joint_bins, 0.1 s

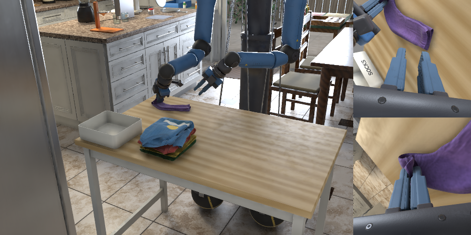R joints 7 3 86 -30 -107 28, 375 -358 813, -35 -44 -83, 52 64 -56, 6. L joints -41 -7 106 26 -61 53, 359 -140 887, 20 -68 -71, -20 68 -71, 22. Torso joints 734. Base. Camera 1888 572 1505, -80 -44 -41, -47 88 -3

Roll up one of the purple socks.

134 124 136 137 132 123 20 128 128 128 128 128 128 59 128 128 128 128
